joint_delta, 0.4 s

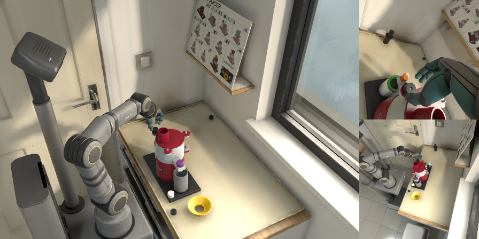R joints -26 -20 11 120 4 43 0, 336 240 254, 0 0 -100, 81 59 0, 35, tips 13 15 104, 18 63 105, 4 63 105. Torso joints 496. Base. Camera -70 -818 1177, 35 70 -62, 90 -45 0

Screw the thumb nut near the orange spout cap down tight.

R500505499522501474496493t500507499i500497500m500498500 B500500500
